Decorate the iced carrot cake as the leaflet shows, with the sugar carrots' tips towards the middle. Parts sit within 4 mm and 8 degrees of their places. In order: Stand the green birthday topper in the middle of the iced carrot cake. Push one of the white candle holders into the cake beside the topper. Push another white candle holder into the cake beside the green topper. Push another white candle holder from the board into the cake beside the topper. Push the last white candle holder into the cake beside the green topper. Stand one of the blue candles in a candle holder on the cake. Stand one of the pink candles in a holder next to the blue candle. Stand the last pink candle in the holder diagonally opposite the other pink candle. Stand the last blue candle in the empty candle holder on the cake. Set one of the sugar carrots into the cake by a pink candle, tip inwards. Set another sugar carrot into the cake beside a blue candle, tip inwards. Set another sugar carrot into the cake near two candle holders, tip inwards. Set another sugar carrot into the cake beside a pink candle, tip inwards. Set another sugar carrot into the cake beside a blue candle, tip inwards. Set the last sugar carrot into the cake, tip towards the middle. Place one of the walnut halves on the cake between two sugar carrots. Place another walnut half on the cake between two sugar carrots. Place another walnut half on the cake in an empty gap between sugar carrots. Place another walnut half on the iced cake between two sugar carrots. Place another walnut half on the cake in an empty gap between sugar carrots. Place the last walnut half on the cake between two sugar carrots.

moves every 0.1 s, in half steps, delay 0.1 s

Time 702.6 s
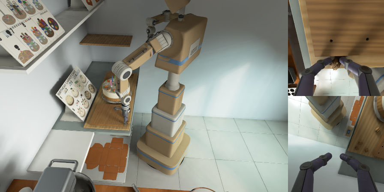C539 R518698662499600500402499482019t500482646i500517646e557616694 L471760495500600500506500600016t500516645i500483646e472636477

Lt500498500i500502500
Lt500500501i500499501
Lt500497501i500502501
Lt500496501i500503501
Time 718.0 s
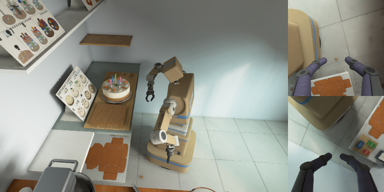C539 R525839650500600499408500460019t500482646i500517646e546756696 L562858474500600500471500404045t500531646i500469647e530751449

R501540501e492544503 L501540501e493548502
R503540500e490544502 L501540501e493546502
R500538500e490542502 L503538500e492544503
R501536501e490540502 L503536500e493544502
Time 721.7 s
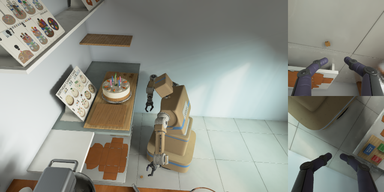C539 R524877651500600500408500460019t500482646i500517646e537794699 L519939487455589487527500404040t500529646i500472646e540832460

L438582530491478521500
L455578529493486516500
L471570528495492511500
L484558523496496507500
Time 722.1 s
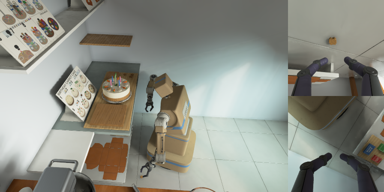C539 R524877651500600500408500460019t500482646i500517646e537794699 L507956493446581476541501409040t500529646i500472646e545851477

L492540517497498503500
L496518507
hold
hold
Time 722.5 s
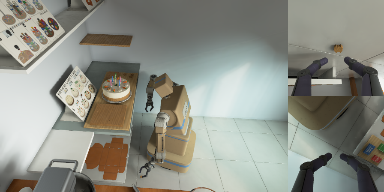C539 R524877651500600500408500460019t500482646i500517646e536794699 L505964496444579474542500409040t500529646i500472646e546858489

hold
L500498500499500501500
hold
L501500501t500499500i500502500
L506502500t500497499i500505499
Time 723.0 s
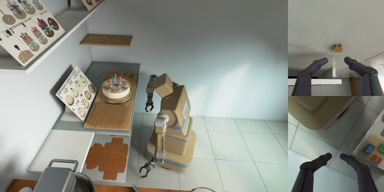C539 R524877651500600500408500460019t500482646i500517646e536794699 L505964496444578474542500409040t500529646i500472646e546858489

L506506500500502500500t500499500i500501500
L506508497t500497500i500504500
L504508498t500500501i500501500
L504508498t500499501i500500501
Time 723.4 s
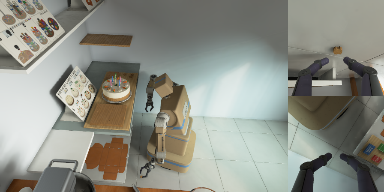C539 R524877651500600500408500460019t500482646i500517646e536794699 L505965495444578474541500409035t500527645i500475646e547859491

L503510500
L503510500
L503510500
L503510500500502500500
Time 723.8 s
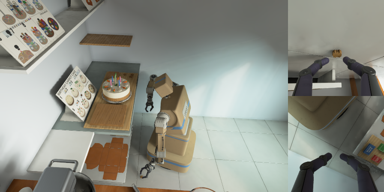C539 R524877651500600500408500460019t500482646i500517646e536794699 L506968495443578474541500409034t500526646i500475647e548860494

L501508499
L501506501
L500506500
L500506500
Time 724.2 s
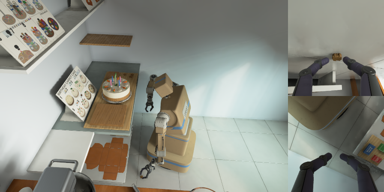C539 R524877651500600500408500460019t500482646i500517646e536794699 L506970495443578475540500409034t500526646i500475647e548862498

L500506500
hold
L500500500
L500500500
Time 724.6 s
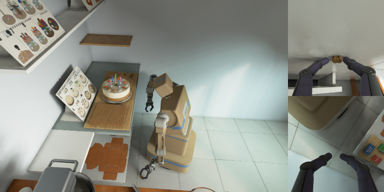C539 R524877651500600500408500460019t500482646i500517646e536794699 L506972495443578475540500409034t500526646i500475647e548863500

Lt500494500i500506500
hold
L500498500t500494500
Lt500494499i500507499
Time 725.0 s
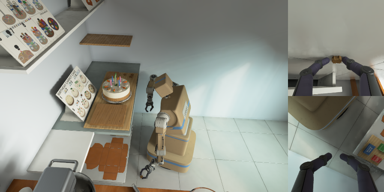C539 R525877651500600500408500460019t500482646i500517646e536794699 L506972495443578475540500409027t500521646i500477647e548863500

Lt500494499i500507499
Lt500499500i500504500
Lt500497499i500507498
hold
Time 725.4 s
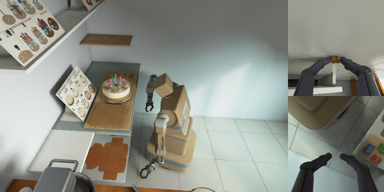C539 R525877651500600500408500460019t500482646i500517646e536794699 L506972495443578475540500409022t500518646i500479648e548863500

L501488499t500496499
L500468500
L501446499501502499500
L504428501504508493500
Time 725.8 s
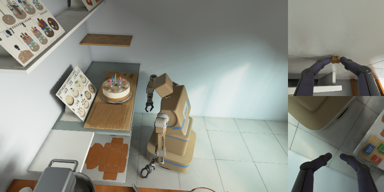C539 R524877651500600500408500460019t500482646i500517646e536794699 L506969495443578475540500409021t500518646i500480647e548861496

L511410503507516484500t500497499i500505499
L520394502509526473500
L526384505511534466500
L528382508512538462500e423370399
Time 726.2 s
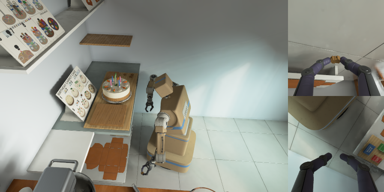C539 R524877651500600500408500460019t500482646i500517646e536794699 L509952496451585483531499405021t500518646i500480647e543848473

L529384511509538462500e415368424
L527384509506536459500
L529386511503536459500
L528390508502536460500
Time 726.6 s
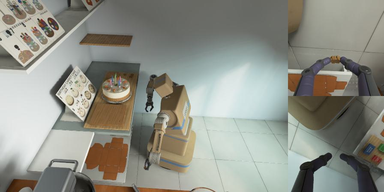C539 R524877651500600500408500460019t500482646i500517646e536794699 L515929498474597498506500400021t500518646i500480647e527821456

L527402504499532466500
L520430500497522475500
L513458498497512483500
L506480497498506490500
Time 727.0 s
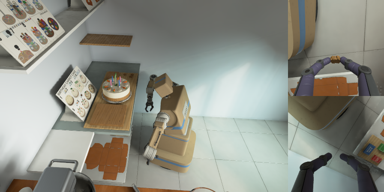C539 R524877651500600500408500460019t500482646i500517646e536794699 L521910500496600501484500401021t500518646i500480647e518803454

L503492497498502496500
L501498499
hold
R501496501 L501496499
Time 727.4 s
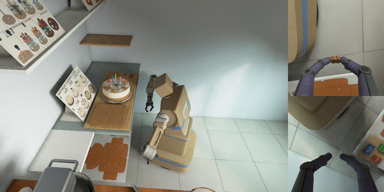C539 R524877651500600500408500460019t500482646i500517646e537794699 L521908500500600500482500402021t500518646i500480647e517802454

R501490501 L500490500
R500484500e504486498 L500484500e503492500
R500476500e506478497 L500478500e506486500
R500470500e508470497 L501472499e507480498
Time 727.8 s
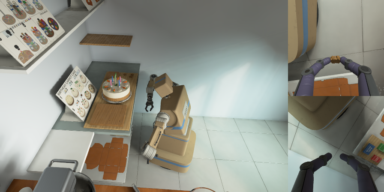C539 R524876651500600500408500460019t500482646i500517646e537793699 L521907500500600500482500402021t500518646i500480647e517801454

R503466500e508468497 L503466500e507474498
R501456501500500503500e511460497 L500456500e510468498
R501452501e511458497 L500452500500500500500e510464498
R501446501e511452497 L500448500e508460497
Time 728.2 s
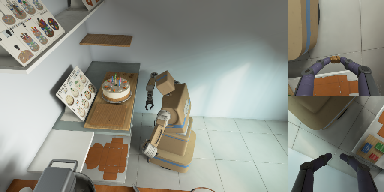C539 R524867651498600500408499460019t500482646i500517646e539783698 L521899500500600500482500402021t500518646i500480647e519793454

R503442500e511450497 L500442500e507456498
R501440499e511448497 L503440500e508454497
R500446500e510452496 L503444500e510458498
R500450500e510454496 L503450500500500500500e510462498
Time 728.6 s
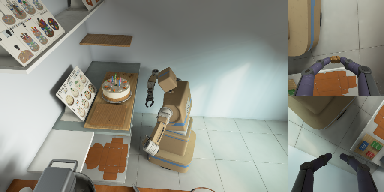C539 R524856651498600500408499460019t500482646i500517646e542772698 L521887500500600500482500402021t500518646i500480647e521784453

R501450501e510454496 L500452500e508462500
R503452500e510456496 L501454499e508464500
R503454500e510456496 L500454500e507464498
R501452501e508454494 L503450500e506462500
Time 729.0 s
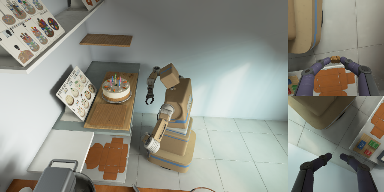C539 R524847651499600500408499460019t500482646i500517646e544765697 L520879500499600501482500402021t500518646i500480647e522777453

R503450500e508454494 L501448501e506462500
R503450500e508456494 L503448500e506462500
R500452500e507456496 L501452499e506462500
R501456501e507458496 L501456499e506464500
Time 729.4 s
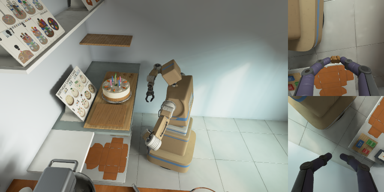C539 R524837651498600500408499460019t500482646i500517646e545755696 L521869500499600500482500402021t500518646i500480647e524769453

R501456501e507460496 L501458501e506466500
R503452500e507456496 L501452501e506464500
R503452500e507456496 L501452499e506462500
R503456500e506458494 L501454499e506464500
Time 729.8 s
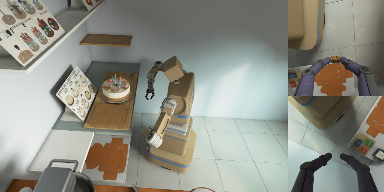C539 R524828651498600500408499460019t500482646i500517646e547747695 L521860500499600501482500402021t500518646i500480647e525761453

R501456501e506460494 L503456500e504466501
R501458501e506460494 L503456500e504466501
R501456501e507460496 L503456500e504464501
R503454500500500500500e506458494 L501454501e504462501
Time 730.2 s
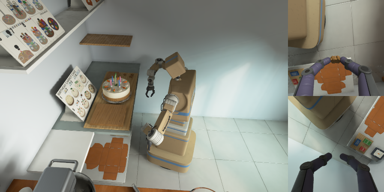C539 R524820651498600500408499460019t500482646i500517646e549738695 L521851500499600500482500402021t500518646i500480647e526753453

R503450500e506454494 L501450501e504460501
R503452500e504452496 L503450500e504460501
R501452501e506454497 L501450499e503460500
R503456503e506460497 L501456499e501464501
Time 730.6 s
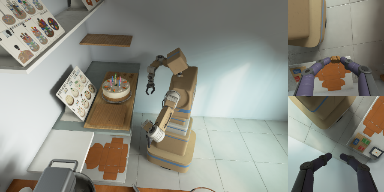C539 R524810651499600500408499460019t500482646i500517646e550728694 L521842500499600500482500402021t500518646i500480647e527744452

R501458501e506462497 L500456500e501466501
R503460500e504464496 L503460500e503468503
R503460500e504462496 L503460500e503468503
R501456501e504460496 L503456500e503466503
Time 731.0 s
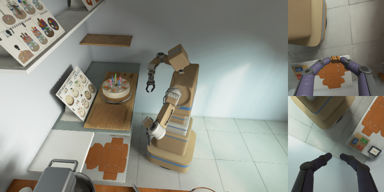C539 R524802651499600500408499460019t500482646i500517646e551720693 L521833500500600500482500402021t500518646i500480647e528736452

R503458500e503462497 L501456501e501466501
R503462500e503466497 L501462501e501470501
R503466500e503468497 L501466501e501472501
R501464501e503466497 L503462500e503468503
